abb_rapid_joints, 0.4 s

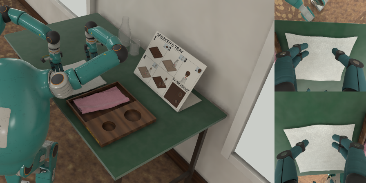R joints -38 128 82 106 -71 88 4, 472 -287 82, -1 -1 -100, -73 -68 1, 63, tips 0 -41 145, 12 40 147, -12 40 146. L joints 151 25 -85 106 -65 77 154, 316 -123 81, 0 0 -100, 72 70 0, 63, tips 0 41 146, 12 -40 146, -12 -39 146. Torso joints 276. Base. Camera -1073 -689 1208, 76 5 -64, 14 -99 9
T_ROB_R: MoveAbsJ [-38.1,128.4,82.5,106.1,-70.8,87.9,4.3], vmax, fine, tool0;
T_ROB_R: g_MoveTo 63.2;
T_ROB_R: Set_thumb [0.0,-40.6,145.4];
T_ROB_R: Set_index [11.5,39.9,146.7];
T_ROB_R: Set_middle [-11.5,39.5,146.3];
T_ROB_L: MoveAbsJ [151.0,25.2,-84.9,105.9,-65.5,77.0,153.6], vmax, fine, tool0;
T_ROB_L: g_MoveTo 63.3;
T_ROB_L: Set_thumb [0.0,40.7,145.7];
T_ROB_L: Set_index [11.5,-39.9,146.2];
T_ROB_L: Set_middle [-11.5,-39.5,146.4];
Set_torso [275.6];
Set_base [0.0,0.0,0.0];

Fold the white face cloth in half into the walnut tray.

T_ROB_R: MoveAbsJ [-41.4,128.6,78.2,108.6,-74.3,80.7,5.1], vmax, fine, tool0;
T_ROB_R: g_MoveTo 63.7;
T_ROB_R: Set_thumb [0.0,-40.8,145.4];
T_ROB_R: Set_index [11.5,40.5,146.6];
T_ROB_R: Set_middle [-11.5,39.9,146.3];
T_ROB_L: MoveAbsJ [147.2,23.2,-88.5,107.4,-70.5,72.7,155.0], vmax, fine, tool0;
T_ROB_L: g_MoveTo 63.9;
T_ROB_L: Set_thumb [0.0,41.5,145.0];
T_ROB_L: Set_index [11.5,-40.3,146.2];
T_ROB_L: Set_middle [-11.5,-39.8,146.4];
Set_base [-0.2,-0.2,0.0];
